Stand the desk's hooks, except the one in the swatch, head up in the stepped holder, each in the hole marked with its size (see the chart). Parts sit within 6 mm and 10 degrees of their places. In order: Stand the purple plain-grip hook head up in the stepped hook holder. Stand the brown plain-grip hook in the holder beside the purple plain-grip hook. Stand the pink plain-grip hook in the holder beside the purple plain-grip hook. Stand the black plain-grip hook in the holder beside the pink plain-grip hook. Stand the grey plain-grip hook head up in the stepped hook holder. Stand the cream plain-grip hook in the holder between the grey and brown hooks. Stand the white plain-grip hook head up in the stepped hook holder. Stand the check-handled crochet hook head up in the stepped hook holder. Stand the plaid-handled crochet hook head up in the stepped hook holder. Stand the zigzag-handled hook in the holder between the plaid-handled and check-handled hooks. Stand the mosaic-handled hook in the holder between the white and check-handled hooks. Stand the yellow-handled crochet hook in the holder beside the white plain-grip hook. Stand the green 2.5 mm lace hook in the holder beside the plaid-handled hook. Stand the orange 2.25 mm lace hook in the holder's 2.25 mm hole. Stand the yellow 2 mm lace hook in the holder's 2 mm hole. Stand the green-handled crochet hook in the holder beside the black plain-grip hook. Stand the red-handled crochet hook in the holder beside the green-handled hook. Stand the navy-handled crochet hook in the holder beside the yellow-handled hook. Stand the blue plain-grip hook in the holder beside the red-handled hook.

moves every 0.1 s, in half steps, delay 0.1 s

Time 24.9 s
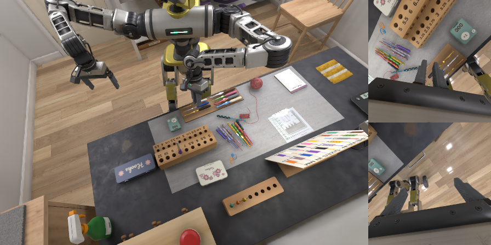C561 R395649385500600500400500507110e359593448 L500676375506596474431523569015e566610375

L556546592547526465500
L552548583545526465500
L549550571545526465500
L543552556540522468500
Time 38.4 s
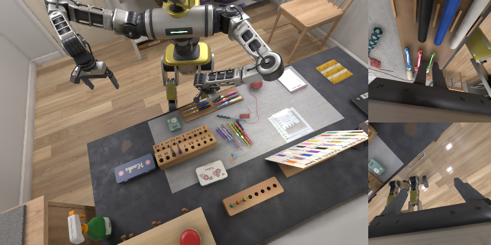C561 R395649385500600500400500507110e359593448 L528706401544588517464500593014e566625374

L500498500500500500486
L500500500e500494498
L500500500e496496499
Le498494498
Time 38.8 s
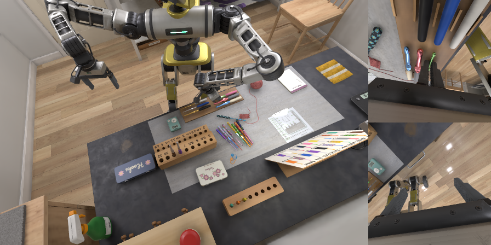C561 R395649385500600500400500507110e359593448 L528706401544588517464500593006e566625374

L500496498
L500478498
L497452495500498500500
L486430476497496503500
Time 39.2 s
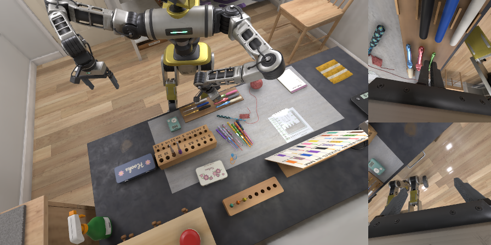C561 R395649385500600500400500507110e359593448 L528702401544588517464500593006e566623374

L474416457490492509500
L467420444475484518500
L463430437463476527500
L459438427456472533500
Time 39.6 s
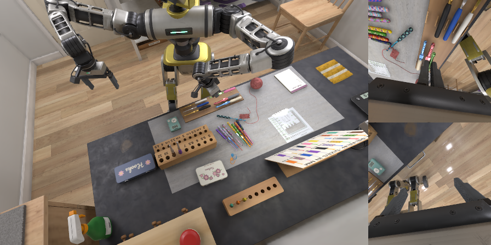C561 R395649385500600500400500507110e359593448 L522686392534594509455508589006e570612376

L453440420456470533500
L447442413456470533500e514466515
L446444408454470533500
L445446402454470533500
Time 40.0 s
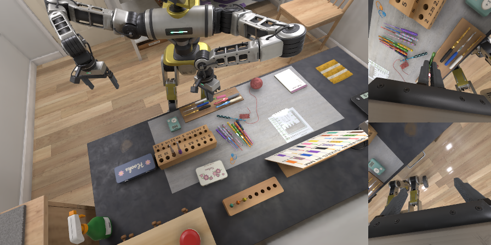C561 R395648385500600500400500507110e359593448 L512673374512598482434521572006e576604381

L442450400454472533500
L442456398454472533500
L442464400456472533500e472500486
L445472402456472533500
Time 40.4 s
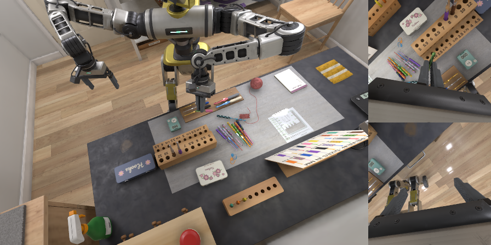C561 R395649385500600500400500507110e359593448 L500663353496587452415522548006e574602380

L445478404454470533500
L448488407454470533500
L453498412454472533500
L460508425460474530500e447540475
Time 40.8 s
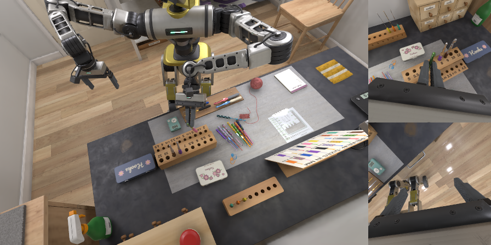C561 R395649385500600500400500507110e359593448 L489659333491565425403511522006e565606376

L470514439467478524500
L482510465479488515500
hold
L500504500
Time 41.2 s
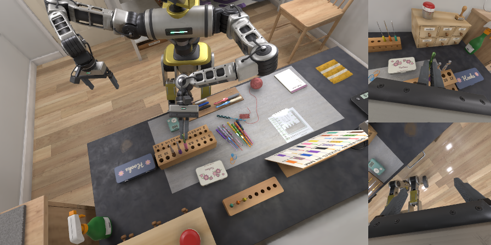C561 R395649385500600500400500507110e359593448 L483660322493547412400499508006e557613372

hold
L500504500
L500514500500500498500
L500526500
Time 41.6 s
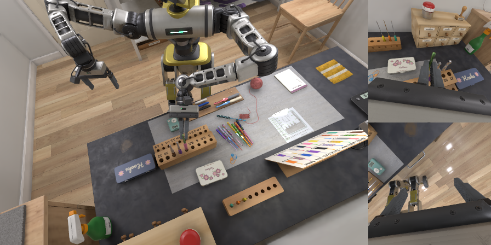C561 R395649385500600500400500507110e359593448 L483661322493547412400499508006e556614371

L500534500
L500536500
L498536500
L498534502e491512498
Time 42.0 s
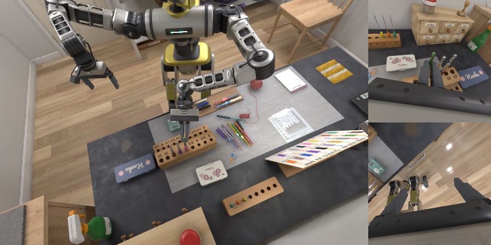C561 R395649385500600500400500507110e359593448 L483668322493547412400500508006e556618371

L500522500e496508499
Le500504500
L502504500502500500500
hold
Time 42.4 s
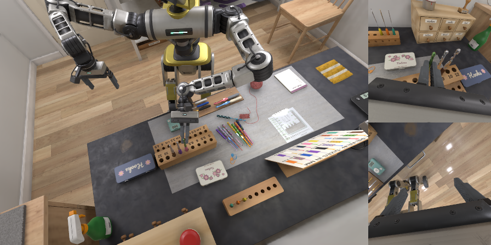C561 R395649385500600500400500507110e360593448 L483671322493547412400500508006e554620371

L502504502502500500510
L502504502502500500509
hold
hold
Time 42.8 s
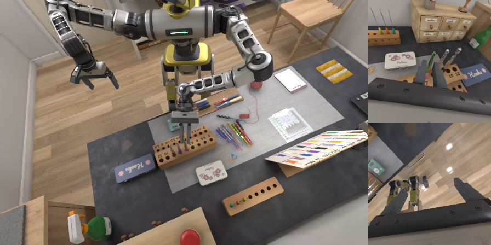C561 R395649385500600500400500507110e360593448 L483672322493547412400500508015e555620371

L498498502
L501490514502500498500
L501484533505502497500
L500484543518512488500
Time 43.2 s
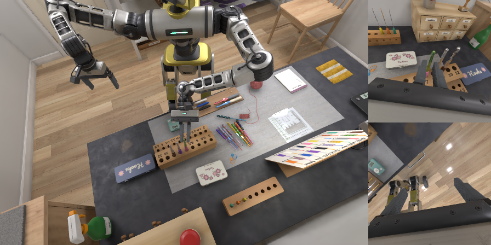C561 R395649385500600500400500507110e360593448 L483671324493548413400501508015e555620371

L499492549533524476500e514452507
L497502558542530468500
L495510567544532467500
L494520573546532467500
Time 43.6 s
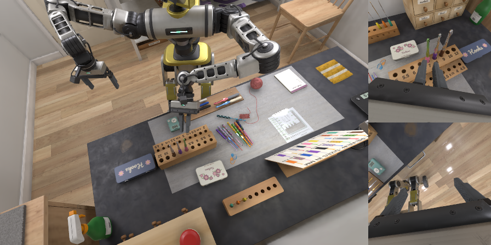C561 R395649385500600500400500507110e359593448 L483670336490569428405515527015e557612372

L495524575546532467500
L493530577545532465500
L493538579545532465500
L495542579546532467500
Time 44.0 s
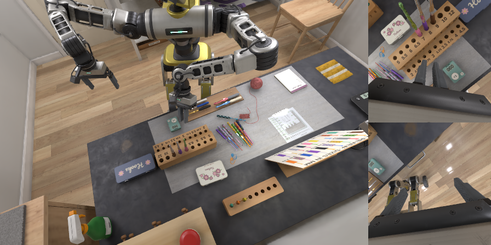C561 R395649385500600500400500507110e359593448 L482675352496590457420523555015e555608372

L497544577546532467500e449514491
L498546570545532465500e447516492
L501548566545532465500
L505548556546530467500
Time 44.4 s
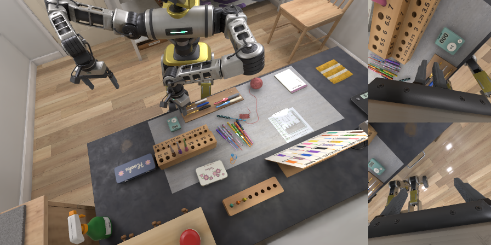C561 R395649385500600500400500507110e359593448 L481685367514598488441518579015e544610370

L508548545544530467500
L511546532539526473500
L512540524530520479500
L509524512516512488500
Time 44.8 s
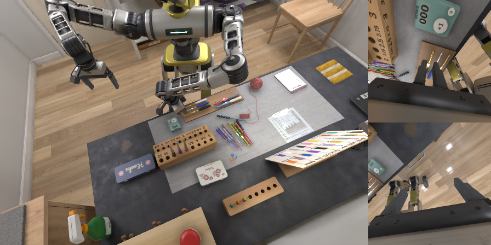C561 R395649385500600500400500507110e360593448 L483694376535593512461503592015e533620369

hold
hold
hold
L513518503
L524536507498498502500
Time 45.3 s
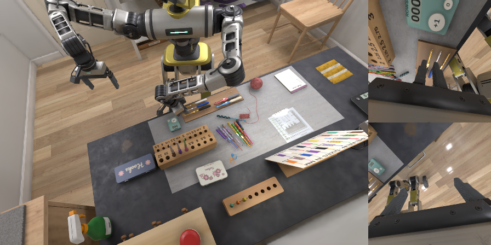C561 R395649385500600500400500507110e360593448 L484696377539591515464500593015e531623370

L531546509
L529542510
L518526508
hold
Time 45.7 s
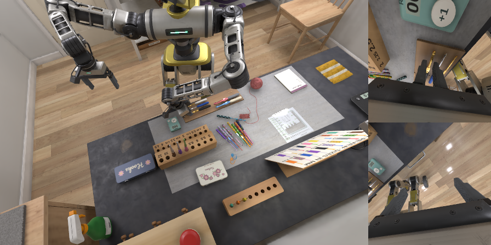C561 R395649385500600500400500507110e359593448 L489704379538591515463500593015e535627369

L500500500
L500500500500500500485
hold
hold
